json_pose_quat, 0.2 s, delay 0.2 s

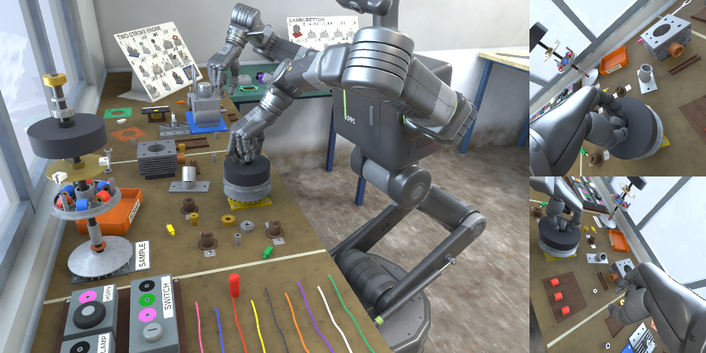R 391 -283 207, 0 0 -100, 91 42 0, 11, tips 15 28 124, 15 65 125, 6 43 74, -10 40 66, -21 39 59. L 439 -27 118, 0 0 -100, -100 9 0, 19, tips 15 -28 124, 24 -62 125, 6 -63 125, -9 -40 60, -21 -40 54. Base. Camera 779 758 555, -39 -78 -50, -90 44 1
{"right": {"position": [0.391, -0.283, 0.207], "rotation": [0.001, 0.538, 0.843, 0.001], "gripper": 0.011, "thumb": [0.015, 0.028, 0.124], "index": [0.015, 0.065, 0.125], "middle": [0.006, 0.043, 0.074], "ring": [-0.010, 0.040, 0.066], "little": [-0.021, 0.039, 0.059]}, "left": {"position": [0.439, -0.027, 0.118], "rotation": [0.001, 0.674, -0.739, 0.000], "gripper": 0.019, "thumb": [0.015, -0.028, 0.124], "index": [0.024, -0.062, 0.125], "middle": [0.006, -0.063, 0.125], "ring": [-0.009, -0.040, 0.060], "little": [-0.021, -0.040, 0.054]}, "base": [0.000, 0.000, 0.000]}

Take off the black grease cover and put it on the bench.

{"left": {"position": [0.439, -0.027, 0.158], "gripper": 0.005, "thumb": [0.016, -0.040, 0.122], "index": [0.023, -0.056, 0.123], "middle": [0.006, -0.058, 0.123], "ring": [-0.010, -0.041, 0.057], "little": [-0.021, -0.041, 0.052]}}
